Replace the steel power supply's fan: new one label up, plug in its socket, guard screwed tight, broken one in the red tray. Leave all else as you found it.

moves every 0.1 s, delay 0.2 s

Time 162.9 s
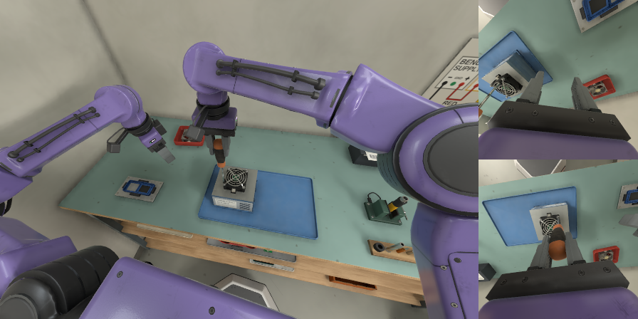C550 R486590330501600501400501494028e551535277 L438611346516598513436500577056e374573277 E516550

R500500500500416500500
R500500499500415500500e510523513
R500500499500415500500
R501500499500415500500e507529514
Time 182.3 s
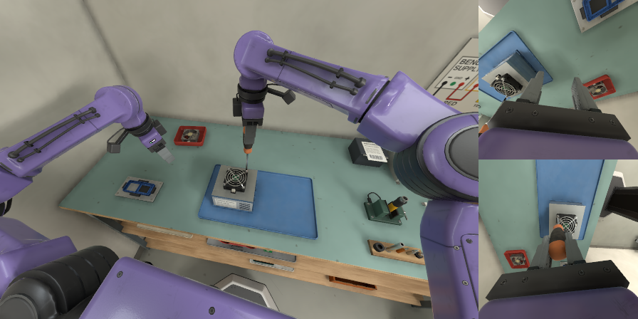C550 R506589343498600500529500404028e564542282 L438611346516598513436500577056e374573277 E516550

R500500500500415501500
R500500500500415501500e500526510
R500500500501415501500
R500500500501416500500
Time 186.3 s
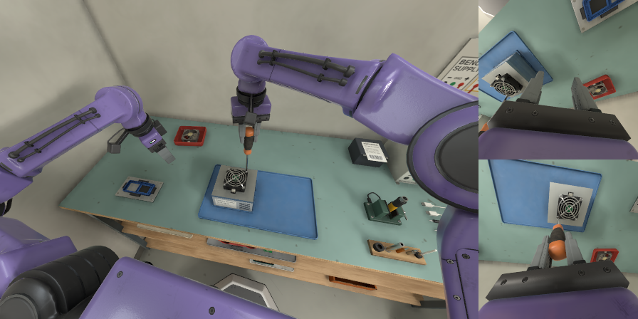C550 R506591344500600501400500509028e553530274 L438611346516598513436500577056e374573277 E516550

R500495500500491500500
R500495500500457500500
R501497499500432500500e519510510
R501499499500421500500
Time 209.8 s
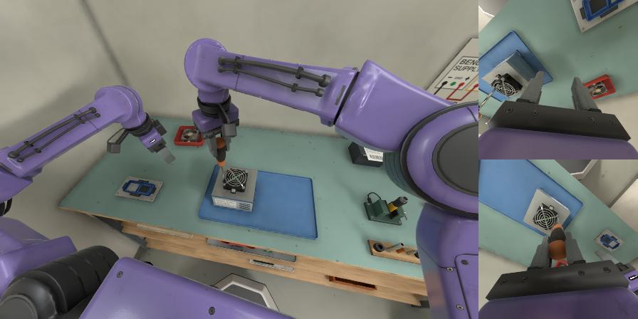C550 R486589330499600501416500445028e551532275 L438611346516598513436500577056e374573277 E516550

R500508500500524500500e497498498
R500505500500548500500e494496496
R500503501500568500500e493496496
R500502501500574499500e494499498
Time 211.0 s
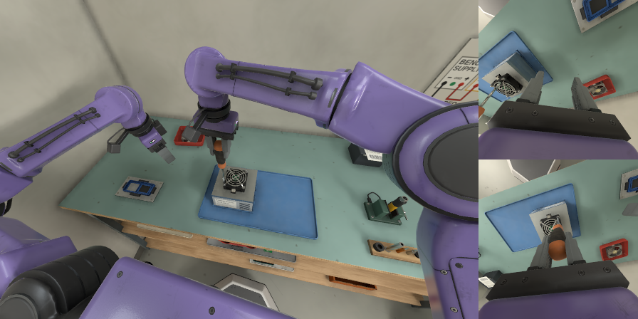C550 R486591330500600501404500527028e549531274 L438611346516598513436500577056e374573277 E516550

R502487500500486501500e506501502
R506475500500490503500e511496499
R518475500501494509500e535492498
R531485499501497516500 L503499499
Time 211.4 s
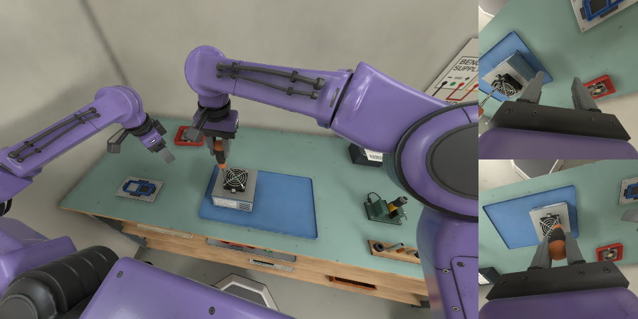C550 R487589330499600501401499516028e551531274 L438611346516598513436500577056e374573277 E516550

R543499498502497522500 L516497497500503499500
R548509498502498526500 L532495494501506498500
R550514497502498527500 L550493492501509496500
R550516497502498527500e589530487 L562491489502511495500
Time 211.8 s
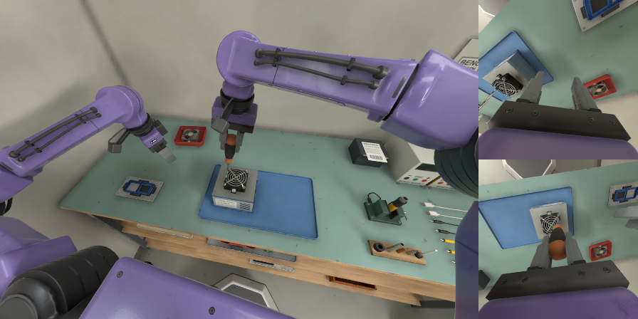C550 R497586330480598502403480513028e571530273 L441611345517598513438500578056e375572279 E516550

R549516497502497526500 L570490487502513494500
R550516497501497526500 L574489486502514494500
R550515497501497526500 L576489486502515494500e528476537
R551515497501498527500 L577489486502515494500
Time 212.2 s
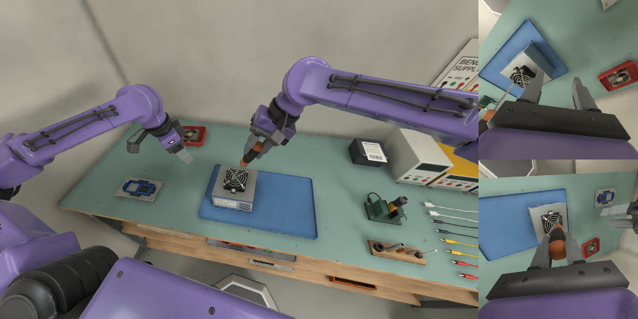C550 R512591329453588503412453510028e598539268 L461608342523596513448501586056e380566287 E516550

R551515497502498527500 L577489485502515493500
R551515497502498527500 L577489485502514493500
R551515497502498526500 L577488485502514493500e543479535
R551514498502498526500 L577489485502514493500e546482534
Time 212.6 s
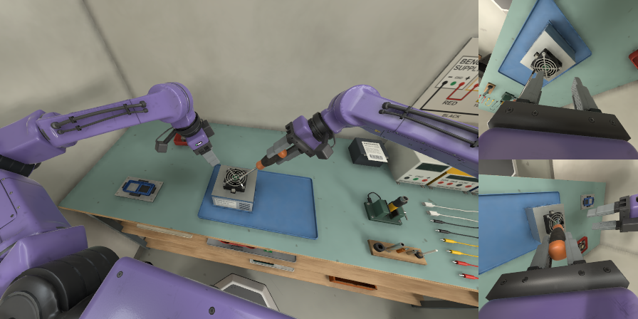C550 R527595328430572503429430507028e616555259 L484604338530595510462502593056e390558299 E516550

R552514498502498526500 L577489486502515493500e549486533
R551513498502498526500 L576489486502515493500e552487530
R545511498502498523500 L576488485502515493500e555489527
R536509498501498518500 L576488485502514493500e557491524
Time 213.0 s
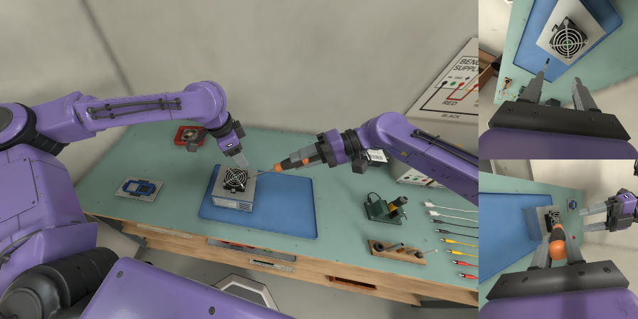C550 R543600328413550503450413504028e625569250 L507601334537592507477502597056e405552309 E516550

R523505499501499512500 L576488485502514493500e558494521
R512503499 L573488486502514493500e558497518
L564490487502512494500e552498513
L552492490502510495500e542501509
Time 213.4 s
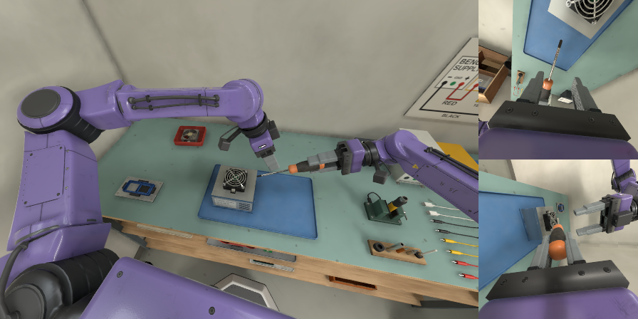C550 R552602327407536502464407502028e627574246 L527598330543590503490502599056e418550315 E516550

L534494493
hold
L507498499
hold
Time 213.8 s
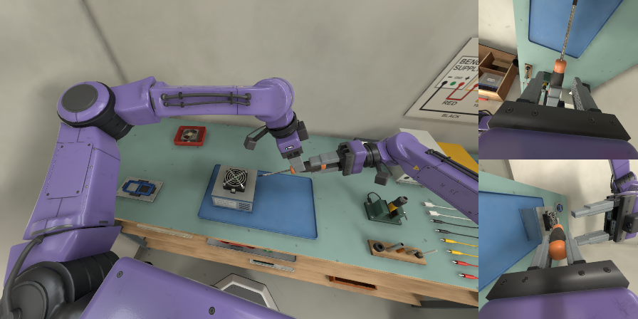C550 R552602327406534502466406502028e627575246 L543596327547588500500500600056e433550318 E516550

hold
hold
L504506500
L507513500
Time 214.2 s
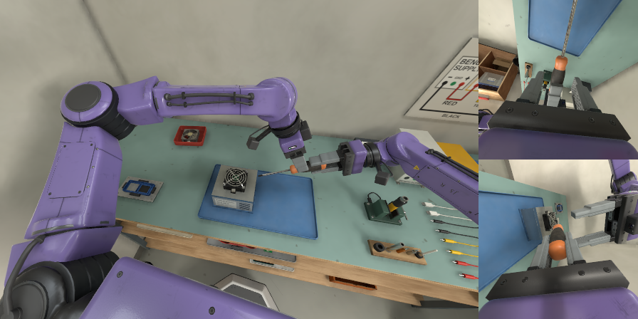C550 R552602327406535502466406502028e627575246 L544596327548588500501500600056e434550318 E516550

L511520500
L512523501
L512523501
L511520501500501499500
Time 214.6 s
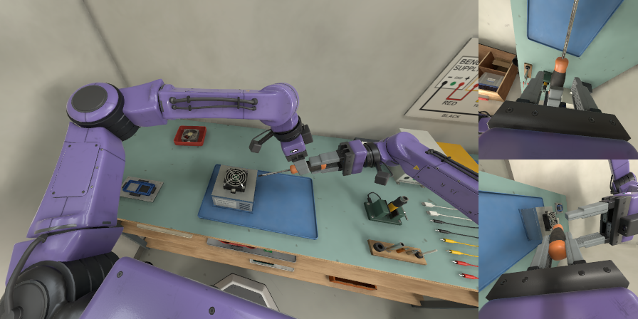C550 R552602327406535502465406502028e627575246 L546600327548588500501500600056e436551319 E516550

L508514500
hold
L502503499500500500500
L500501499500500500460
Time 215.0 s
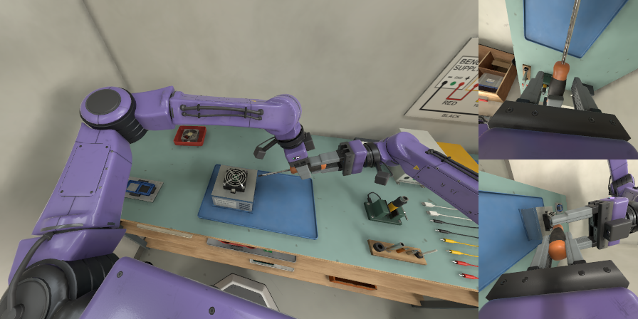C550 R552602327406535502466406502028e627575246 L549606327548588499501500600056e439553320 E516550

L500500500500500500460
L500500500500500500460
hold
hold
L500500500500500500460
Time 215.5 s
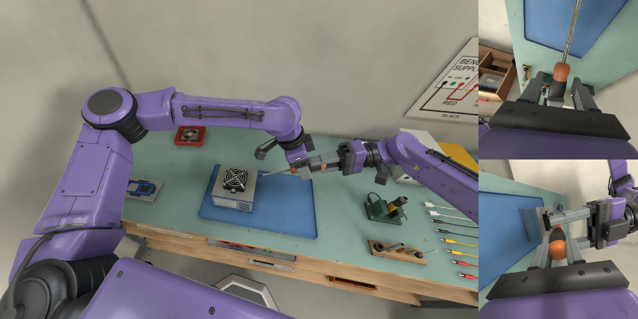C550 R552602327406535502466406502028e627575246 L549606327548588499501500600056e439553320 E516550

L500499499500500500490e499503501
L499499499500500500490
L499500499500500500490
hold
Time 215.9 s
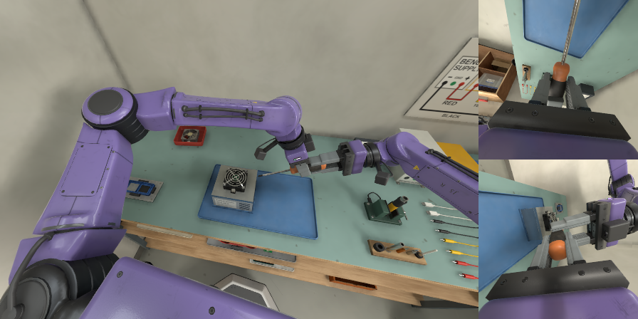C550 R552602327406535502466406502028e627575246 L549606327548588499501500600032e439554320 E516550

L500500500
hold
hold
hold
hold
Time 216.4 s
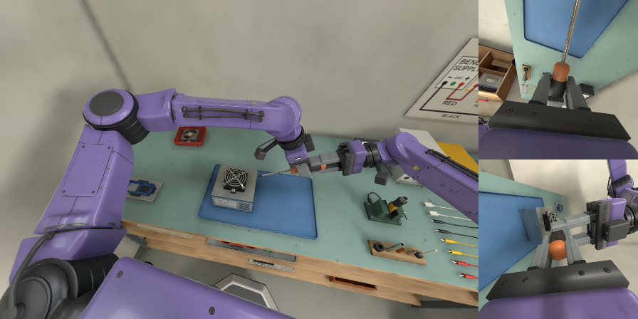C550 R552602327406534502466406502028e627575246 L549606327548588499501500600032e439554320 E516550

hold
R500500500500500500526
hold
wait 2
R507497500
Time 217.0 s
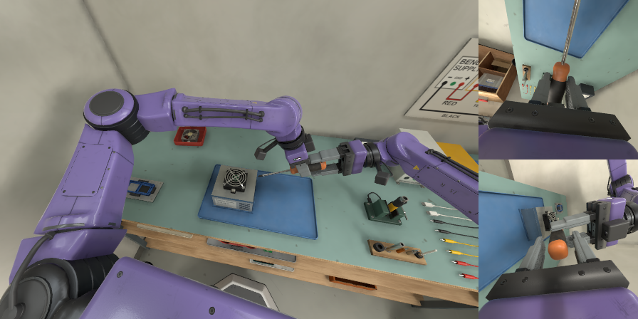C550 R552602327406534502466406502054e627575246 L549606327548588499501500600032e439554320 E516550

R520492499
R537485498500500500539
R552478495e506496485
R554470485e508495478 L501502500500497500500
R546462472 L503508501499492501500
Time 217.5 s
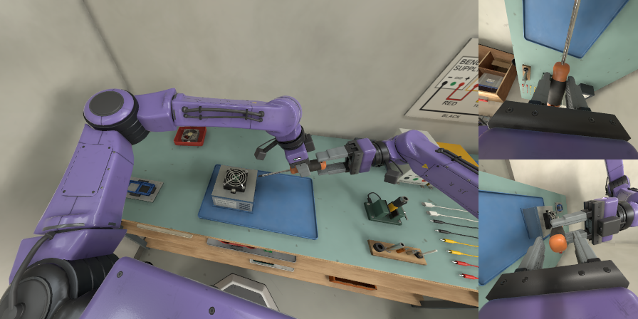C550 R561599327406534502466406502087e628574243 L549606327548588499501500600032e439554320 E516550

R533460463 L505515503498486503500
R521462461 L507521504498480504500
R513472469 L509525505497477504500e522493497
R507483481 L510528506497475504500e525492496
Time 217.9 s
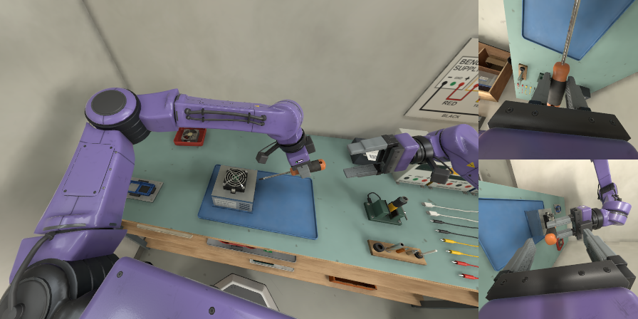C550 R573588318406535502465406502093e631572233 L550610328546589503490502599032e442553320 E516550

L510529507497474505500e527495496
L509529507497473505500
L509529507497473505500
L509528506497473505500
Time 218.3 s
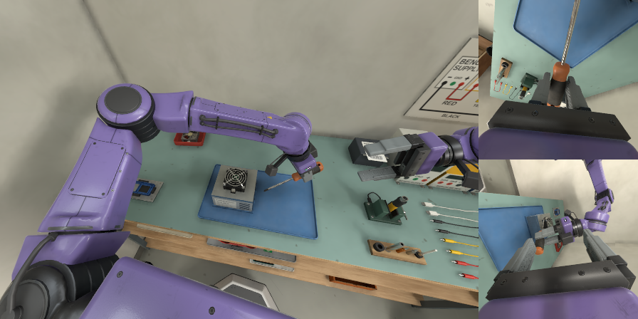C550 R575583313406535502465406502093e632571229 L554618330539591511464504593032e450551319 E516550

L509528505497474505500
L509528505497474505500e534502492
L509529505497474504500
L509529505497473504500
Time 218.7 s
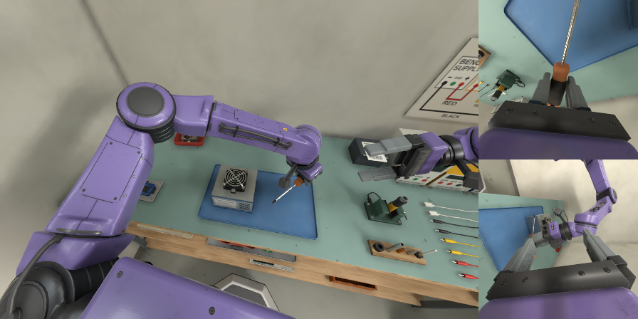C550 R575583313406535502466406502093e632571229 L556627332530594518439504579032e460550316 E516550

L509529505497473504500
L509528504497474505500
L509528504497474505500
L509528504497474505500e534520488
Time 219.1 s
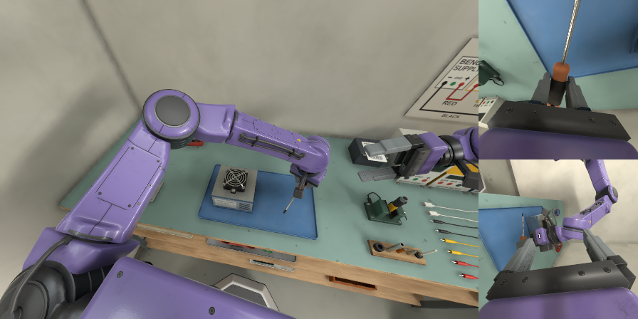C550 R575583313406535502466406502093e632571229 L559636333520596522419504558032e471552313 E516550

L509529504497474505500
L509531504497474504500
L508533503497478504500
L506536502498483502500
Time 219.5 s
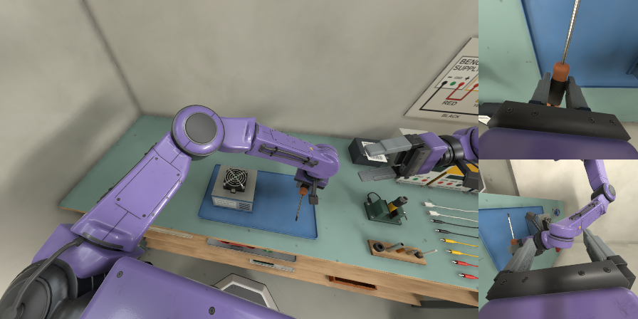C550 R575583313406535502466406502093e632571229 L562645334508597522406500534032e481559309 E516550

L504534500499490501500
L501528500
L500519500500498500500
L499511500
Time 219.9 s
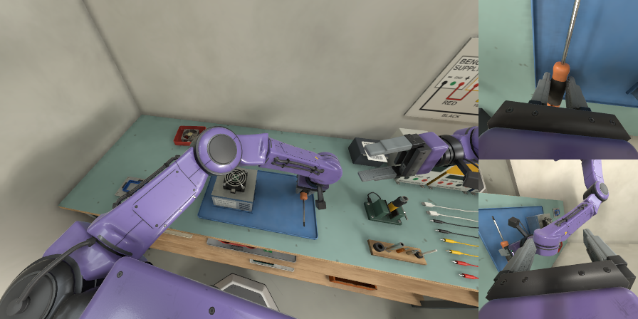C550 R575583313406534502466406502093e632571229 L564656335503598521402499519032e488566306 E516550

hold
hold
hold
hold
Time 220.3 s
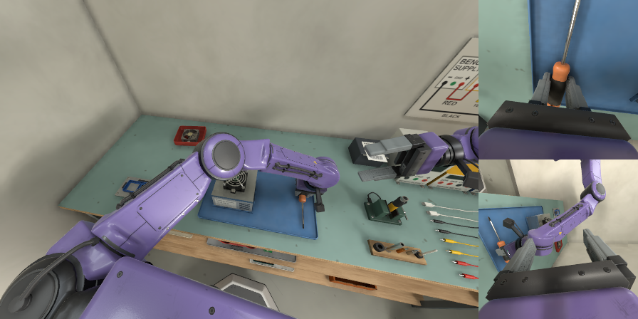C550 R575583313406534502466406502093e632571229 L564659335503598521402499519032e488568306 E516550

L500500500500500500526
hold
hold
hold
L500493500
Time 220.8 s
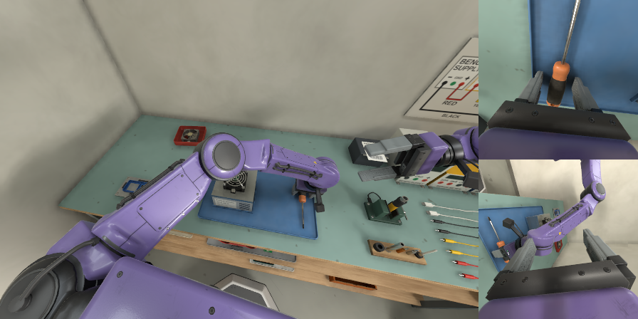C550 R575583313406534502466406502093e632571229 L564659335503598521402499519058e489568306 E516550

L500482500e494491503
L498466499500500500536
L493453497
L486445495
L477443490e471452506
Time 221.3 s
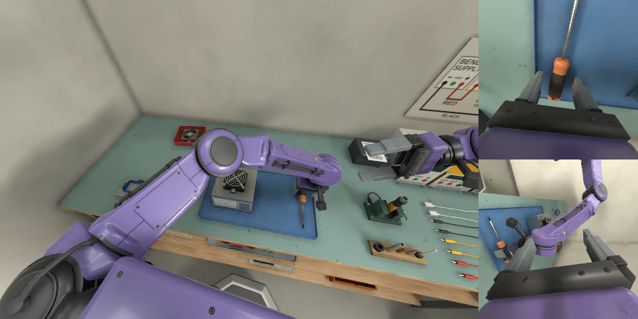C550 R575583313406534502466406502093e632571229 L563651335503598521402499519058e486564307 E516550

L470444487e465451506
L464447485e461452504
L465453485e462458502
L469462487
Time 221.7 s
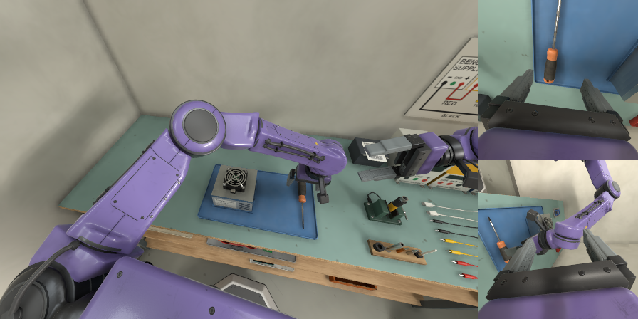C550 R575583313406534502466406502093e632571229 L556634332503598522402499519094e477549309 E516550

L477473489
hold
R500500500
hold
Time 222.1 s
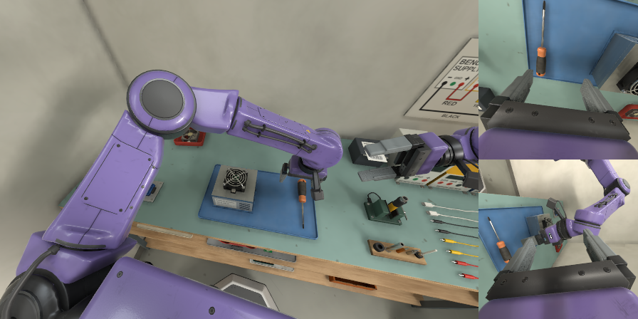C550 R575583313406534502466406502093e632571229 L548624328503598522402499519094e468540309 E516550

hold
hold
hold
hold
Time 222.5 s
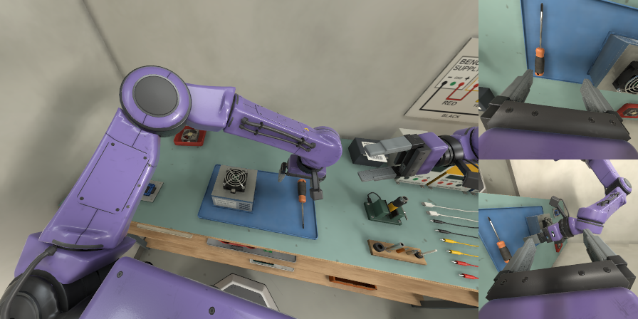C550 R575583313406534502466406502093e632571229 L547624328503598521402499519094e468539308 E516550

hold
hold
hold
hold
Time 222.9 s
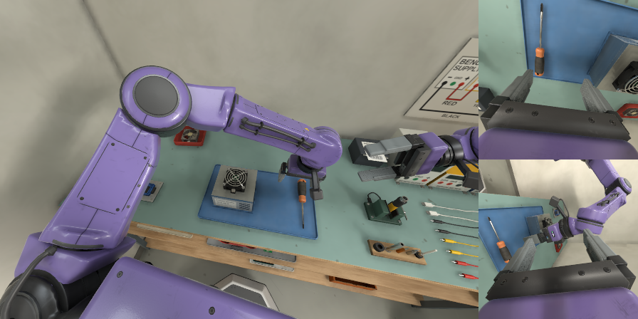C550 R575583313406534502466406502093e632571229 L547624328502598521402498519094e468539308 E516550

hold
hold
hold
hold
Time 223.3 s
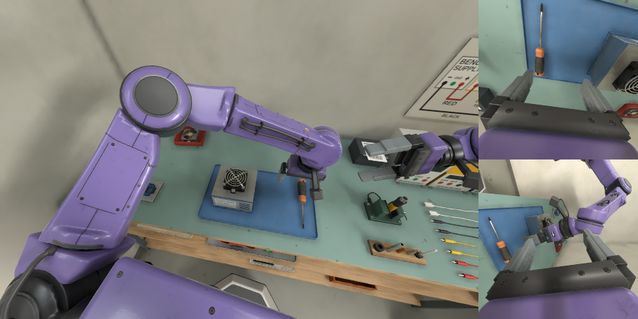C550 R575583313406534502466406502093e632571229 L547624328502598521402498519094e468539308 E516550

done
